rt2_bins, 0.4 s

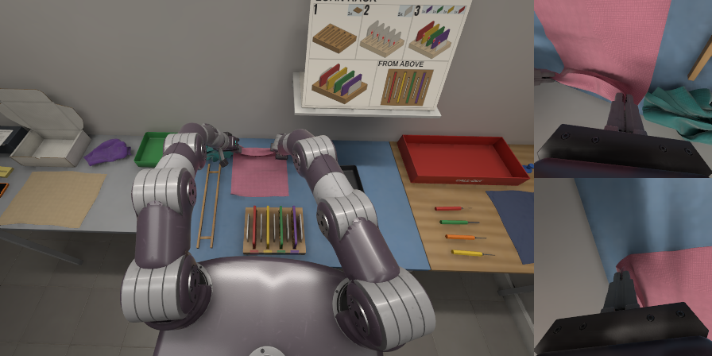R 682 -4 868, 57 1 -82, -82 0 -57, 2. L 664 187 871, 42 -34 -84, 11 94 -33, 6. Base. Head 5 57. Camera 14 7 1676, 54 4 -84, 8 -100 0

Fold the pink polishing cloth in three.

0 118 126 124 126 138 131 255 117 127 125 125 138 128 250 128 128 128 128 128
